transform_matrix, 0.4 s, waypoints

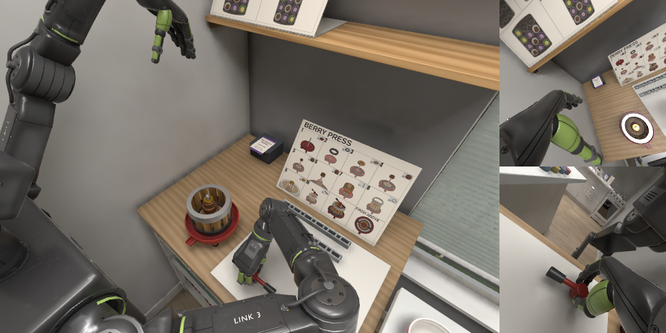R 355 -233 910, 0 -1 -100, -99 11 0, 21, tips 15 27 124, 24 62 125, 6 64 125, -10 40 58, -21 40 53. L 500 92 1439, -22 -3 -97, -97 -9 23, 96, tips 15 12 123, 21 -106 124, 4 -106 125, -13 -107 122, -28 -104 102. Base. Camera 107 -417 1651, 58 43 -69, 58 -81 -2
right matrix: -0.114 -0.994 -0.003 0.355 -0.993 0.114 -0.006 -0.233 0.007 0.002 -1.000 0.910; gripper: 0.021; thumb: 0.015 0.027 0.124; index: 0.024 0.062 0.125; middle: 0.006 0.064 0.125; ring: -0.010 0.040 0.058; little: -0.021 0.040 0.053
left matrix: 0.090 -0.971 -0.224 0.500 -0.996 -0.085 -0.031 0.092 0.011 0.225 -0.974 1.439; gripper: 0.096; thumb: 0.015 0.012 0.123; index: 0.021 -0.106 0.124; middle: 0.004 -0.106 0.125; ring: -0.013 -0.107 0.122; little: -0.028 -0.104 0.102
base: 0.000 0.000 0.000

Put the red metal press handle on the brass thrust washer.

right matrix: -0.269 -0.963 0.016 0.367 -0.963 0.269 0.023 -0.208 -0.027 -0.009 -1.000 0.997; gripper: 0.007; thumb: 0.017 0.048 0.117; index: 0.022 0.051 0.122; middle: 0.006 0.054 0.121; ring: -0.010 0.041 0.057; little: -0.022 0.042 0.051
left matrix: 0.090 -0.971 -0.223 0.499 -0.996 -0.085 -0.033 0.092 0.013 0.225 -0.974 1.440
